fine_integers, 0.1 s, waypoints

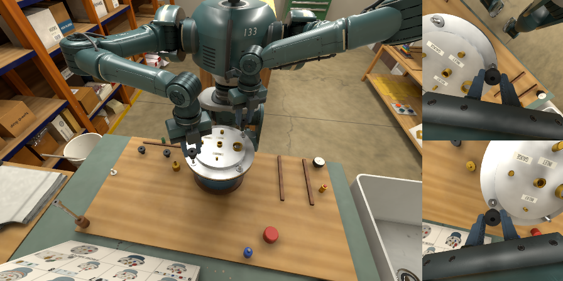R 419 -69 227, 0 0 -100, -49 87 0, 28. L 258 74 227, 0 0 -100, -50 87 0, 29. Base. Camera 774 51 676, -67 -12 -74, -16 99 -1
41886,-6948,22713,-7888,30387,-61,2836,25827,7417,22706,-8052,30338,-27,2895,0,0,0

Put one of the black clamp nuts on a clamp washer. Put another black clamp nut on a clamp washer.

41476,-7060,22166,-7881,30390,-63,2524,26075,7616,22282,-8007,30351,-5,2427,47,-1,-4
